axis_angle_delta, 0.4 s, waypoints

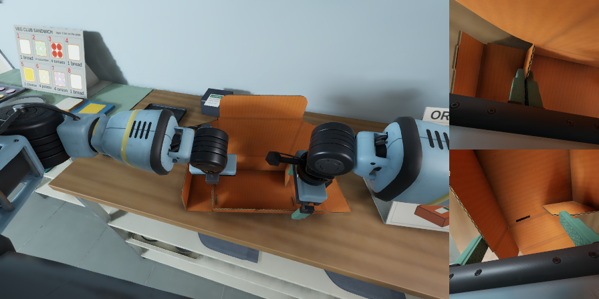R 473 -109 59, 20 3 -98, 98 10 20, 110. L 504 114 43, 42 7 -91, 17 -99 0, 2. Base. Camera 171 17 492, 69 14 -71, 20 -98 0

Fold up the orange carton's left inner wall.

right position: 0.0 -0.9 0.9; rotation: -0.16 0.99 0.01 3.0
left position: 0.1 -0.1 -1.7; rotation: 0.74 0.27 0.61 0.9; gripper: 0.0
